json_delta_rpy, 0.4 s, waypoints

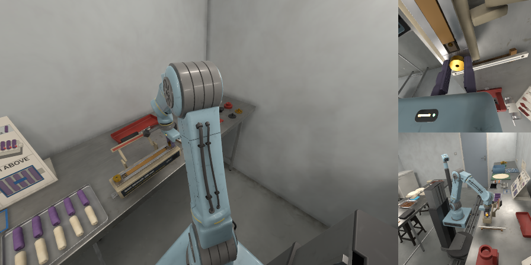R 459 -166 82, 0 0 -100, 99 -10 0, 25. Base. Camera -2 121 551, 53 -58 -62, -74 -68 0

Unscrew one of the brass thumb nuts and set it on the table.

{"arm": {"position": {"x": -3.0, "y": 10.8, "z": -0.9}, "rotation": {"roll": -0.6, "pitch": -0.1, "yaw": 49.7}, "grip": 0.00}}
